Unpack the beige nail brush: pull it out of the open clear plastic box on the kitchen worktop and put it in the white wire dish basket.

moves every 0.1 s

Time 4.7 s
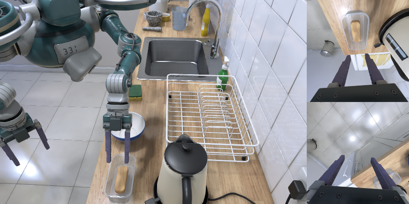C542 R404652355500600500574500567080e350594365 L471654351498584445600500496043e476601439

R500520500e500519500 L500520500e500520500
R500519500e500520500 L500520500e500520500
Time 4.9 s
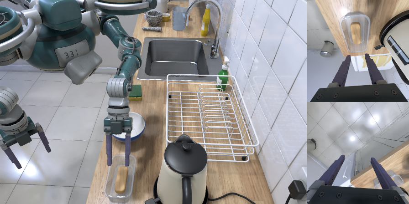C542 R404656355500600500574500567080e350598365 L471657351498584445600500496043e476605439

R500519500e500520500 L500519500e500520500
R500520500e500520500 L500520500e500520500
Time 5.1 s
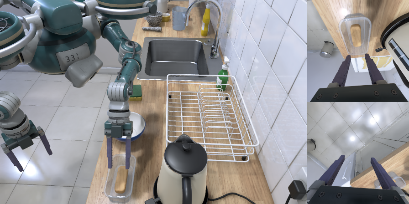C542 R404659355500600500574500567080e350602366 L471660351498584445600500496043e476609439

R500520500e500519500 L500520500e500520500
R500519500e500519500 L500519500e500519500
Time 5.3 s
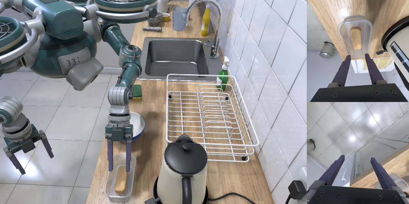C542 R404664355500600500574500567080e350606365 L471665351498584445600500496043e476613439

R500516500e500518500 L500516500e500518500
R500512500e500516500 L500512500e501515500
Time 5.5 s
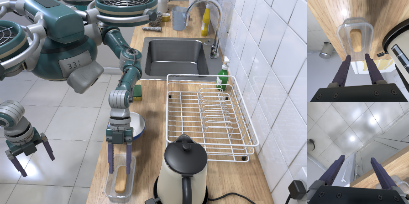C542 R404666355500600500574500567080e350609366 L471668351498584445600500496043e476616439

R500507500e500510500 L500507500e501509500
hold
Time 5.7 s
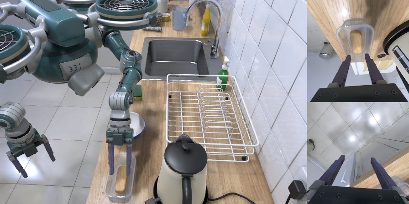C542 R404668356500600500574500567080e350612365 L471669351498584445600500496043e476618439

hold
hold
hold
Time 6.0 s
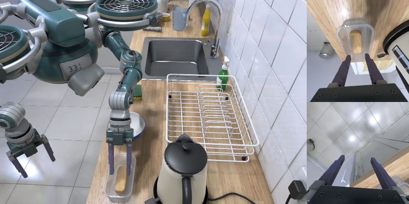C542 R404668355500600500574500567080e350612365 L471669351498584445600500496043e476618439

hold
L499513500
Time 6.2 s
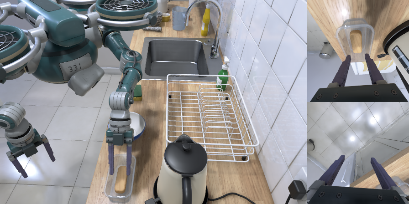C542 R404668355500600500574500567080e350612365 L471669351498584445600500496043e476618439

L499525501500501500500
R500500500 L499531501
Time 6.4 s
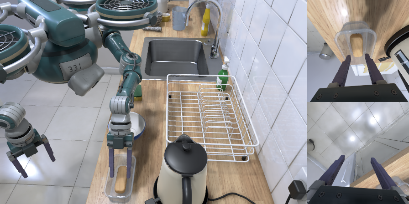C542 R404668355500600500574500567080e350612365 L471675351497584446600500495043e475621439

L500527501
L500522500
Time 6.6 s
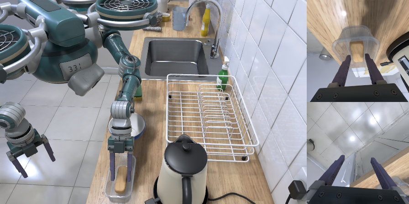C542 R404668355500600500574500567080e350612365 L471679351497584445600500495043e474623439

L500518500
L500511500
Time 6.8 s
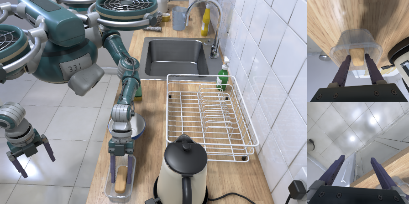C542 R404668355500600500574500567080e350612365 L471683351497584445600500495043e473625439

hold
hold
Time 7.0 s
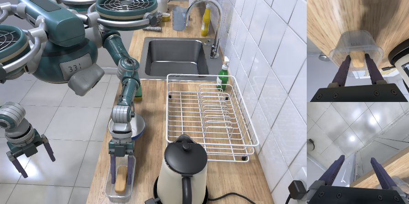C542 R404668355500600500574500567080e350612365 L471684351497584445600500495043e473626439

L500500500500500500460
L500500500500500500460
L500500500500500500460
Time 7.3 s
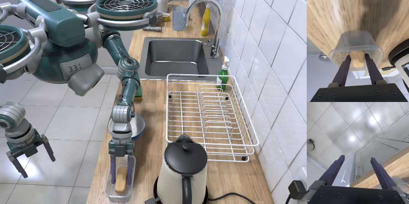C542 R404668355500600500574500567080e350612365 L471684351497584445600500495038e473626439

hold
L500500500500500500490
